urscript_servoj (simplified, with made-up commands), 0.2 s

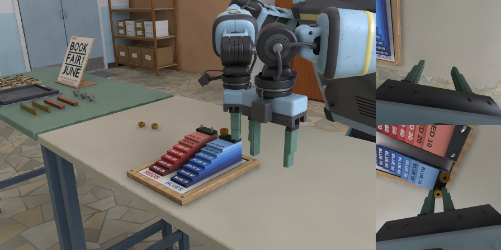R joints 129 -10 -114 58 -63 76 99, 542 82 93, 0 0 -100, -61 -79 0, 18. L joints 124 42 -98 75 97 -90 52, 600 311 136, 1 -1 -100, -33 94 -1, 66. Torso joints 425. Base. Camera 994 851 434, -36 -87 -33, -92 40 -5
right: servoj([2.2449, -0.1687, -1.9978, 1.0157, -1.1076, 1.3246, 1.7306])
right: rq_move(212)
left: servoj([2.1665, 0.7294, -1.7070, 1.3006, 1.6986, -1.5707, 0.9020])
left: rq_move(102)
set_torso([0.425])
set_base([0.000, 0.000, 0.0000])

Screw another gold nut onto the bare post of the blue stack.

right: servoj([2.2826, -0.1941, -2.0769, 1.0057, -1.0214, 1.2893, 2.1831])
right: rq_move(254)
left: servoj([2.1649, 0.7283, -1.7074, 1.2982, 1.6986, -1.5699, 0.9007])
set_base([0.000, 0.000, -0.0001])
